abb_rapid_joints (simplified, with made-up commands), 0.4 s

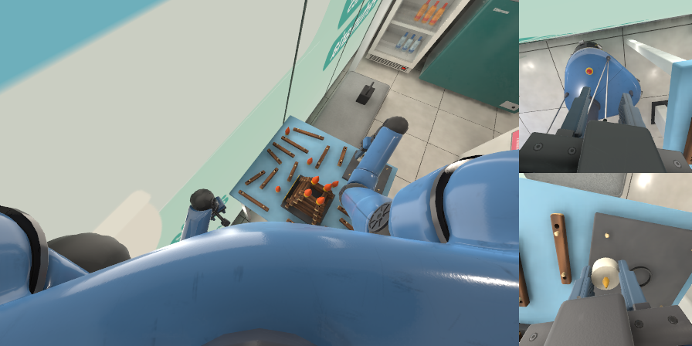R joints 42 25 80 0 -104 -22, 455 -551 66, 0 0 -100, -34 -94 0, 37. L joints -17 -26 128 0 -102 47, 265 161 24, 0 0 -100, 50 -86 0, 42. Torso joints 696. Base. Camera 90 -7 800, 41 -5 -91, -11 -99 0
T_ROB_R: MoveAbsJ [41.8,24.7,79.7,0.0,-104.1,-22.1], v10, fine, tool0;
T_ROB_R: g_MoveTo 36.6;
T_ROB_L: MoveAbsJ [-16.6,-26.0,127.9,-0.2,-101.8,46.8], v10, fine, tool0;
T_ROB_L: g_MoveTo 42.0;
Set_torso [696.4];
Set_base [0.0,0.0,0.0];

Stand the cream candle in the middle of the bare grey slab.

T_ROB_R: MoveAbsJ [49.5,22.0,84.5,0.0,-106.3,-39.2], v200, fine, tool0;
T_ROB_R: g_MoveTo 1.2;
T_ROB_L: MoveAbsJ [-16.5,-26.0,127.8,-0.2,-101.8,46.7], v10, fine, tool0;
Set_base [0.1,0.0,0.0];
